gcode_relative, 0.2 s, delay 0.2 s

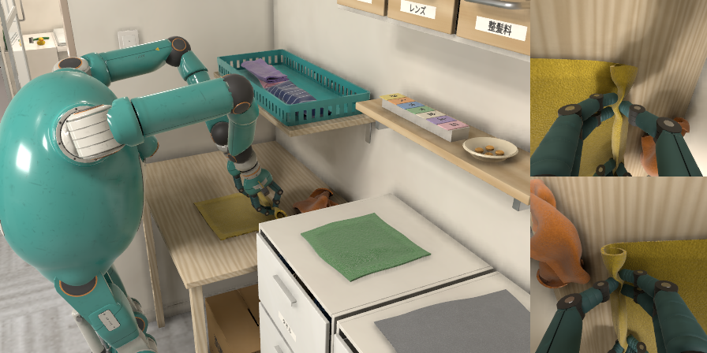R 519 -36 37, 43 2 -90, -90 1 -43, 0, tips 0 -8 143, 12 9 145, -12 9 145. L 517 101 36, 42 -3 -91, 91 0 42, 3, tips 0 9 143, 12 -9 145, -12 -13 146. Base. Camera -68 -1414 868, 34 83 -43, 92 -39 -3

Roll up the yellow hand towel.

T1 G91 G1 X-1.0 Y0.1 Z1.6 A0.1 B-5.8 C0.1 S0.0
T2 G91 G1 X-0.6 Y0.4 Z1.5 A0.1 B-6.1 C0.0 S0.0
